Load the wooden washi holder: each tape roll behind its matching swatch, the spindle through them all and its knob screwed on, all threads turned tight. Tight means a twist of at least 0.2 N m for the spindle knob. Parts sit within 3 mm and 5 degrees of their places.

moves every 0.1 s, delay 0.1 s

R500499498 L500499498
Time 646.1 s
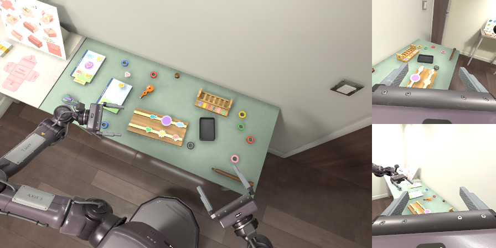C572 R524663266451507587584478549110e588718176 L437715327596529499499498400110e366652256

B502502503
B507508510
B513516519
B519524528
R497501504 B525531537
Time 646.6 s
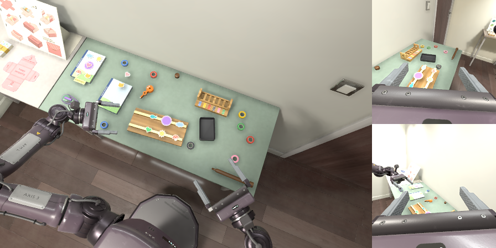C572 R519662276447507584582478553110e586718190 L428714332596529504505498400110e360652259

B530538545
B534544551
B537548556
B539550560
B540552562
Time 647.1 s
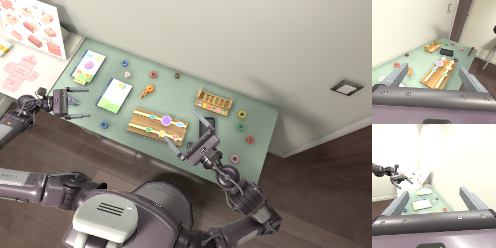C572 R489663315431507572569478569110e573718244 L389715352593529523524498403110e338652266

B540553562
B539553561
B538550559
B536547556
B533542550
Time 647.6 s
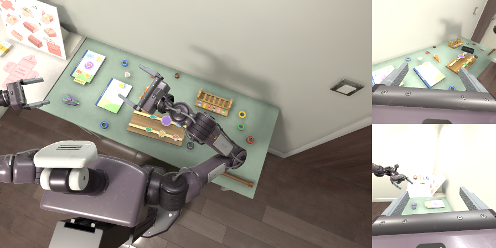C572 R446663351416507554552478583110e545718301 L340715363585529544546498411110e311652268

B528536543
B523529536
B518522528
B513515518
B506507508
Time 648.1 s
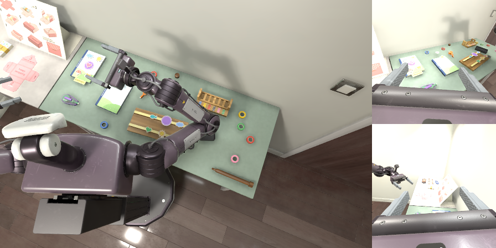C572 R420663366410507543541478589110e524718328 L313715365579529554557498418110e296652266

hold
hold
hold
hold
hold
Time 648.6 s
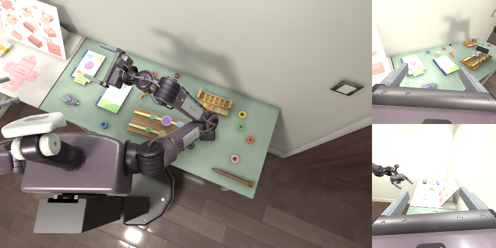C572 R420663365410507543541478589110e524718328 L314714364579529554557498418110e296652266

hold
hold
hold
hold
R501509506498500499460
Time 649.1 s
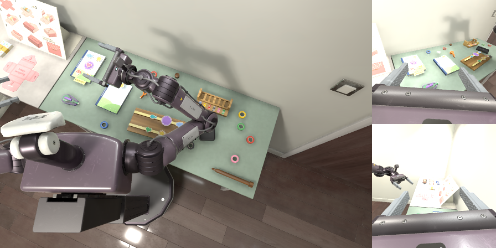C572 R420663366410507543541478589110e523718329 L313714365579529554557498418110e296652266

R500521515497501497460
R499532524495502495460
R500540529494503495500
R500546532493503494500
R500550534493503493460
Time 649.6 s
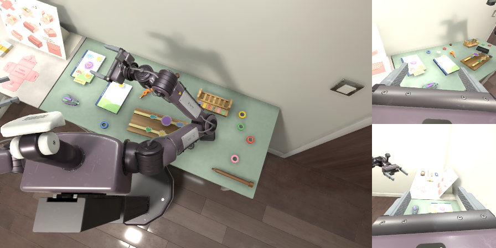C572 R419681380413519545542483589087e523723326 L313715365579529554557498418110e296652266

R499552534493503493474e492512499
R499553534492503494500
R499553534492504494500
R500553534493504493500
R500553533493504493500
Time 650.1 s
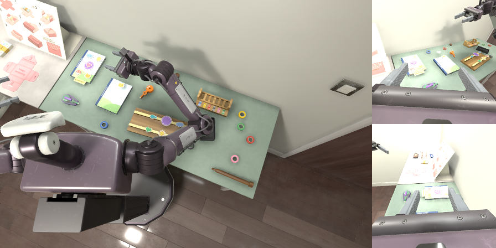C572 R418711399419537546545490589061e518728326 L313715365579529554557498418110e296652266

R500552533493504494500
R500552533494504494500
R499552533494504494500e481507511
R499552533494504494500
R499552533494504494500
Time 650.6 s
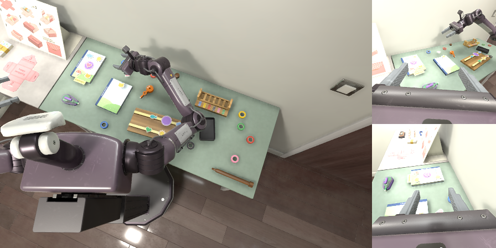C572 R417741418427552545550496586061e510731331 L313715365579529554557498418110e296652266

R500551533494505494500
R500550532494505494500
R500544530494505494500
R499538526495504495500
R500528519497503496500
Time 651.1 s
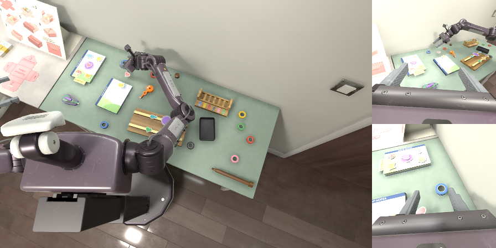C572 R416768435437565543557500582061e497729340 L313715365579529554557498418110e296652266

R501518513498502497500
R501507507
R500501501500501500500
hold
hold
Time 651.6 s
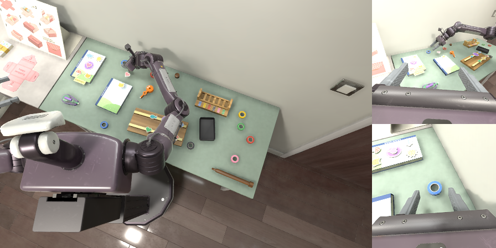C572 R416773439440567543559500581061e493728343 L313715365579529554557498418110e296652266

R501499499
hold
hold
R502498498
hold
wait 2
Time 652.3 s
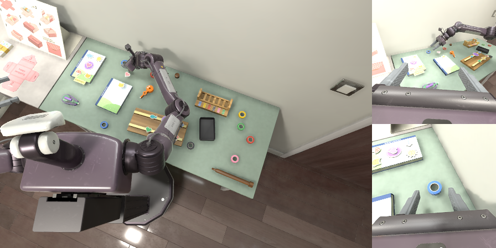C572 R416773439440567544559500581061e494728343 L313715365579529554557498418110e296652266

R495505503
R490511507
R487513509
R488514509
R492512505
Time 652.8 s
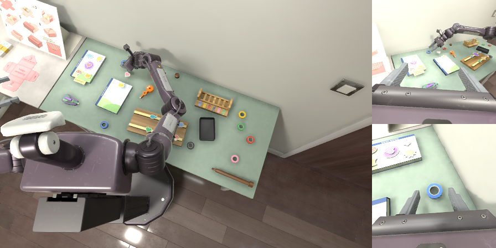C572 R411778443440567543558500581061e486727346 L313715365579529554557498418110e296652266

R497509502
R500508500
R501508499
R501505498
hold
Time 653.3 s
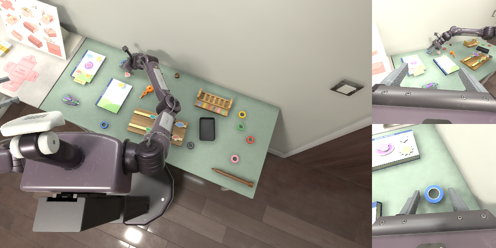C572 R410784444440567544559500581061e483727346 L313715365579529554557498418110e296652266

R501499499
hold
R501499499500500500475
hold
hold
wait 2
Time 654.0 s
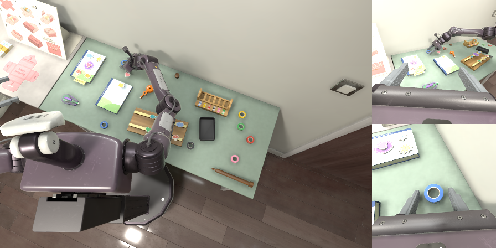C572 R410784444440567544559500581047e483727346 L313715365579529554557498418110e296652266

hold
hold
hold
R500487497499501501500 L510506503499499502460
R499474496497503502500e502499501 L519514508497499504460
R498465493491509503500 L528522513496498506460
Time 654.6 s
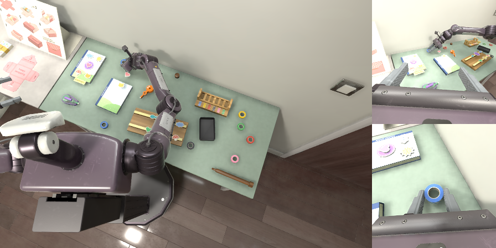C572 R409778443440567543560502580039e485727346 L317718367578532554558498418109e297650269

R495463488484515505500 L535528517495497507500
R493466485481519507500 L540534519494497508466
R492473483479521508500 L541537520494497509500
R492480482478522508500 L542539520494497509500
R491483482477522507500 L542539520494497509500
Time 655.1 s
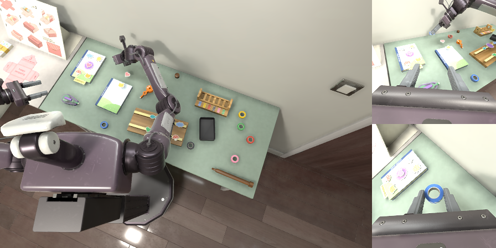C572 R405762436446575538581535547039e482726347 L338737378569549553562498422060e295649283

R492487483478522507500 L541538519494496509500
R492489484479521507500 L540537519494496508500
R494492485482518507500 L532529515495497507500
R495494487485515506500 L523520511497498505500e489538515
R496495488486514505500 L519515509498498504500
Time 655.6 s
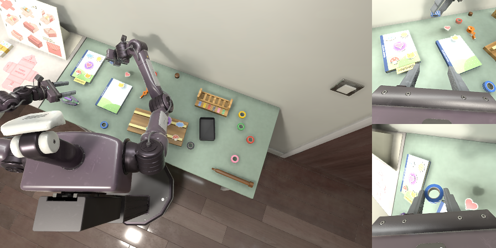C572 R401757428448581529584554499039e475725348 L357755387559562551566499425060e288667295

R494495487484516505500e484496502 L516514508498498504500
R493495485480519506500e484495502 L514512507498498504500
R492496483478521508500e492492504 L512508504
R492496483478522508500e504488507 L507502501
R493496482478523507500e510486508 L502499499500500500500
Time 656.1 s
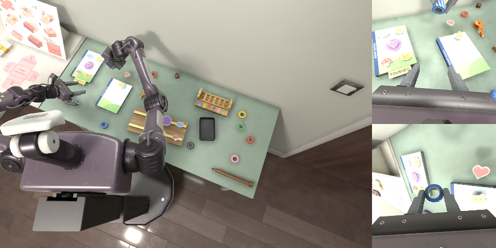C572 R397756421447583518568554450039e471723350 L363761391555567551568500427060e289670305

R493497481478523507500e510488506
R492498482478522508500e507493503
R492500483477522509500e504498501
R492501483477522508500e505501499
R492503483478522508500e508501499
